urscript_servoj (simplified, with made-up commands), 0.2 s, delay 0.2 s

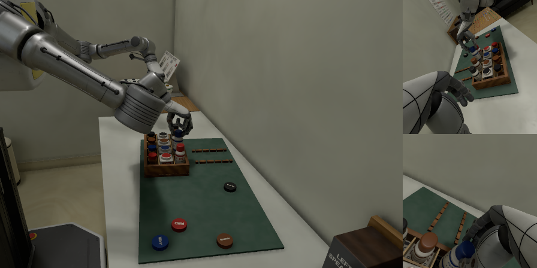R joints 55 36 -81 112 23 -91 108, 601 -70 153, 1 2 -100, 96 -28 0, 23, tips 15 28 134, 26 69 136, 7 66 135, -11 46 60. L joints 24 56 -19 111 84 -75 -34, 573 310 211, 0 0 -100, -34 94 0, 60, tips 12 -13 134, 26 -89 136, 7 -89 135, -11 -44 71. Torso joints 818. Base. Camera 310 -1050 636, 33 84 -43, 94 -34 7
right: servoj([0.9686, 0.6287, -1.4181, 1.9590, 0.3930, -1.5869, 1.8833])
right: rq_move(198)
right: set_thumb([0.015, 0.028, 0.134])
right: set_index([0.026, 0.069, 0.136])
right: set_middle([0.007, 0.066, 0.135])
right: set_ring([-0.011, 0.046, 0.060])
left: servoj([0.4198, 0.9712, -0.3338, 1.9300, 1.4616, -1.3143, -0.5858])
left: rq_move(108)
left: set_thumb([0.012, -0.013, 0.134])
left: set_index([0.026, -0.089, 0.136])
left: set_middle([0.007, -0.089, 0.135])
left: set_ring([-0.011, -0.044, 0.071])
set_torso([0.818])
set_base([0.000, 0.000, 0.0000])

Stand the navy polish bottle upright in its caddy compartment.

right: servoj([0.9416, 0.6099, -1.4569, 1.9000, 0.3482, -1.5337, 1.9000])
right: rq_move(234)
right: set_thumb([0.016, 0.043, 0.131])
right: set_index([0.024, 0.060, 0.133])
right: set_middle([0.007, 0.061, 0.133])
right: set_ring([-0.011, 0.045, 0.061])
left: servoj([0.4204, 0.9721, -0.3329, 1.9310, 1.4627, -1.3152, -0.5847])
left: set_thumb([0.013, -0.013, 0.134])
left: set_index([0.026, -0.089, 0.135])
left: set_ring([-0.011, -0.044, 0.072])
set_torso([0.817])
set_base([0.000, 0.000, -0.0003])
